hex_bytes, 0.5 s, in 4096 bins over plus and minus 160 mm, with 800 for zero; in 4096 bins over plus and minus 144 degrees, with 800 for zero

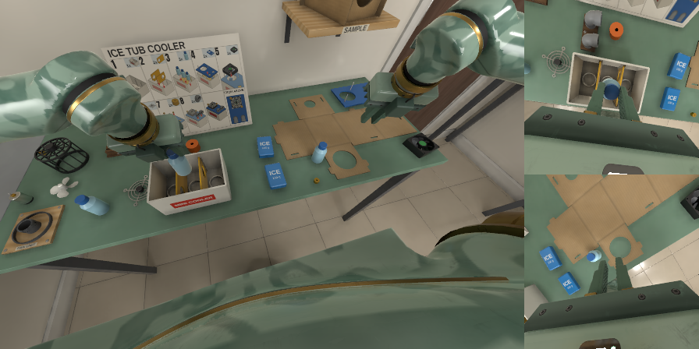R 274 303 352, 3 94 33, 99 1 -12, 15. L -212 324 258, -7 94 34, 98 -1 21, 25. Base. Camera 517, 0 85 52, 100 0 0

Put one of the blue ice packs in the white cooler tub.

800800800800800800DBF78680A9547FE7FF807D3C800800800
